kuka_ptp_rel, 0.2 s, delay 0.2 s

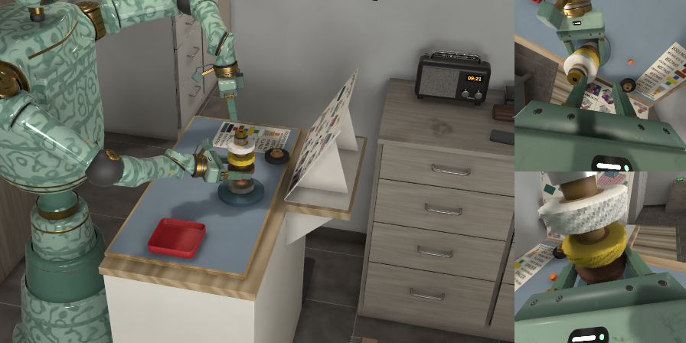R joints 61 2 -104 69 -19 -49 -59, 550 138 101, 80 54 -25, 57 -82 3, 77. L joints 103 39 -102 98 117 -92 104, 510 179 257, 16 -3 -99, -30 95 -8, 46. Torso joints 433. Base. Camera 1063 -1537 1245, -22 80 -55, 96 28 1

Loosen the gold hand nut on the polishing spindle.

R: GRIP(67.4)
L: PTP_REL {A1 -3.41, A2 5.27, A3 2.60, A4 6.18, A5 -6.76, A6 2.00, A7 -20.26}
